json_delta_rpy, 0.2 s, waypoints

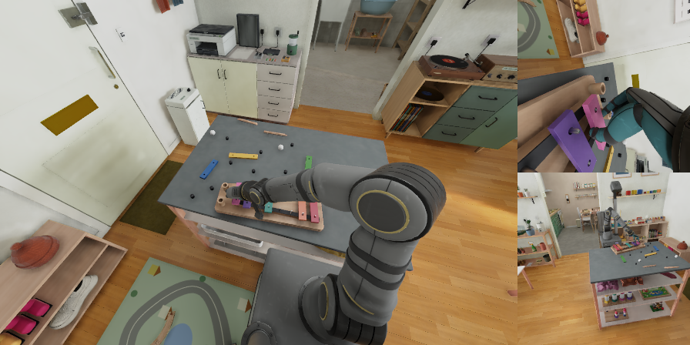R 343 342 68, 49 10 -86, -18 98 1, 14, tips 12 21 104, 12 58 105, 5 38 54. Base. Head 15 52. Camera 29 161 664, 58 17 -79, 26 -97 -1

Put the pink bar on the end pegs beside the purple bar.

{"arm": {"position": {"x": 0.3, "y": 0.0, "z": -4.9}, "grip": 0.00, "thumb": {"thumb_x": 0.2, "thumb_y": 6.6, "thumb_z": -1.3}, "index": {"index_x": 0.9, "index_y": -6.6, "index_z": -1.3}, "middle": {"middle_x": 0.0, "middle_y": 0.0, "middle_z": 0.2}}, "base": {"forward": 0.1, "left": -0.2, "turn_left": 0.0}, "head": {"pan": -0.1, "tilt": 0.0}}
